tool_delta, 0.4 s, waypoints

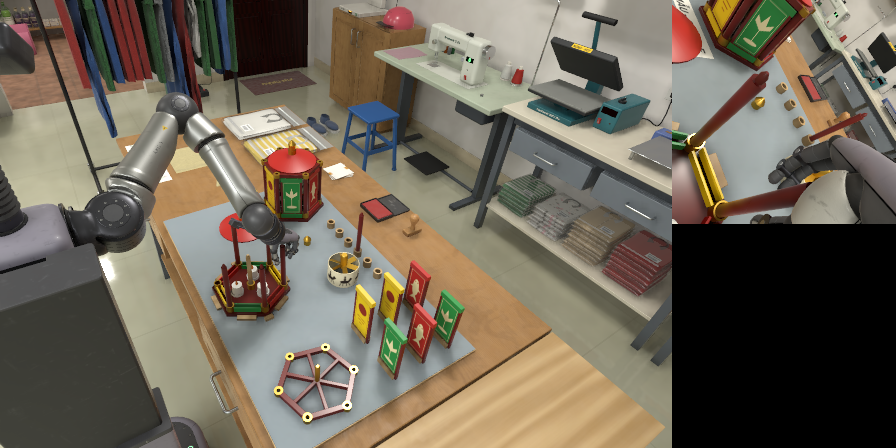R -99 793 828, -3 100 -6, 62 7 78, 28, tips 12 17 105, 20 57 105, 5 57 105, -8 34 51. Base. Camera 931, 3 63 78, 100 -5 0

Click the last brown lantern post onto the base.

R496505413500500500499t500503500i500501500m500501500r500500504
